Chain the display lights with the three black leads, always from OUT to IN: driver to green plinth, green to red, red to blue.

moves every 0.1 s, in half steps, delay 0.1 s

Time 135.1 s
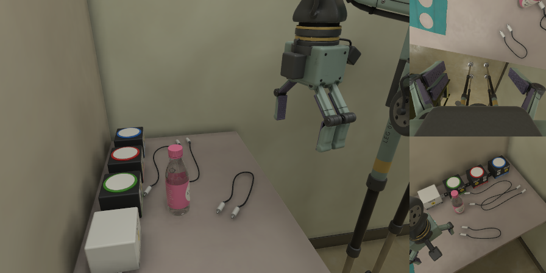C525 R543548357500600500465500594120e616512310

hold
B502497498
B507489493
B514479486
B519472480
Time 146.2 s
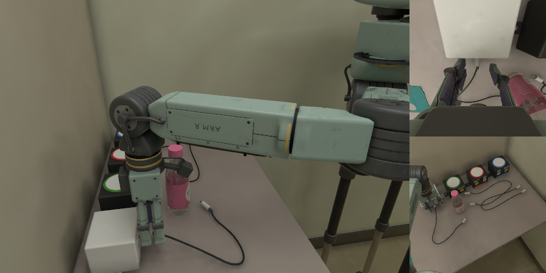C525 R475597355500600500483500599050e561538331

R517428518
R514414526
R514408534
R513408542500500500500
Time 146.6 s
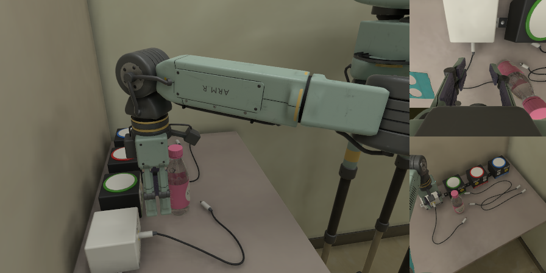C525 R478578361500600500483500599050e563528332

R514412547
R515424556
R515442567
R516464571
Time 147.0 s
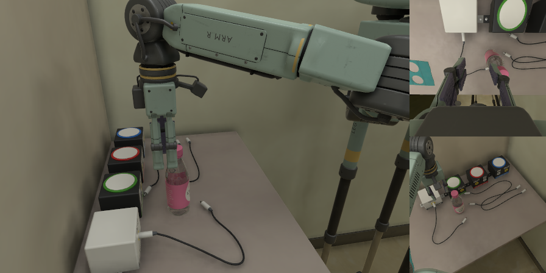C525 R481563371500600500483500599050e563520335

R513488566
R511506548
R507512530
R504510514
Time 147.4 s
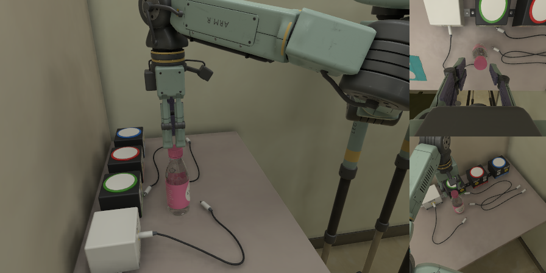C525 R484561384500600500483500599050e560517338

R501506504
hold
hold
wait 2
R500504500
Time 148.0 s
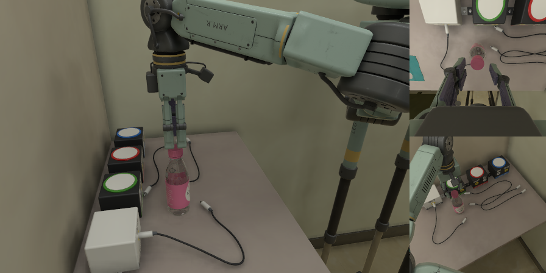C525 R484562385500600500483500599050e560517338

R500510500
R498518499
R498524499
R500528500
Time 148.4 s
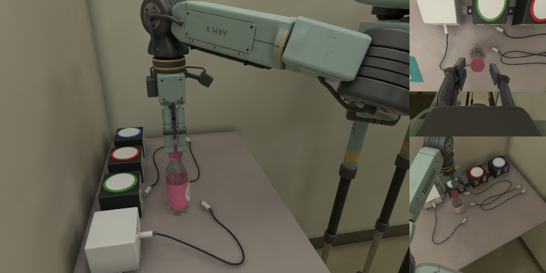C525 R484565385500600500483500599050e560519338

R500526500
R500520500
R500514500
hold
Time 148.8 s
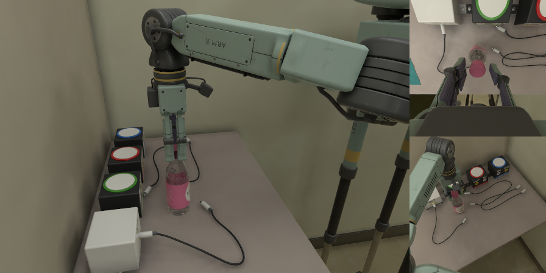C525 R484570385500600500483500599050e560521337

hold
R500500500
hold
R500500500500500500477
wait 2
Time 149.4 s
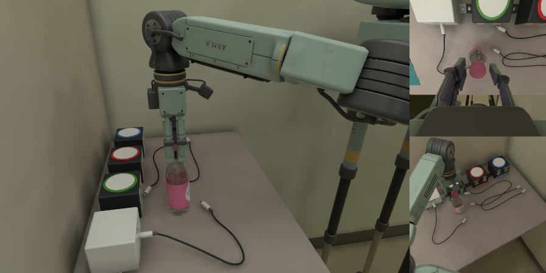C525 R484570385500600500483500599045e560521337

hold
hold
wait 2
R500500500500500500494
hold
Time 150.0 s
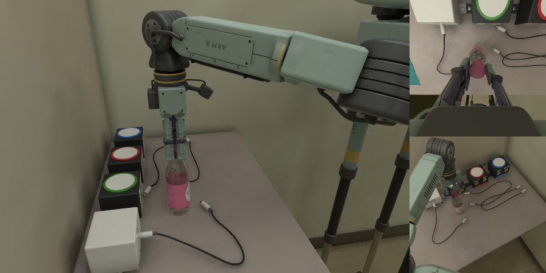C525 R484570385500600500483500599031e560521337

hold
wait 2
R500496500
R501494498
R501490490
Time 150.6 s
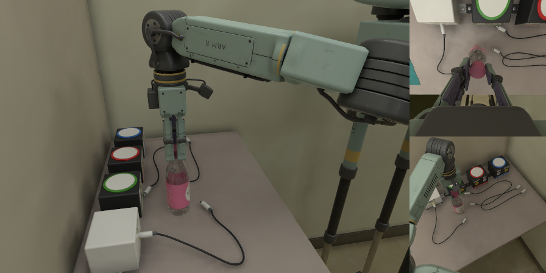C525 R484570385500600500483500599031e560521337

R502488482e511490498
R506492470
R507496460
R507500460
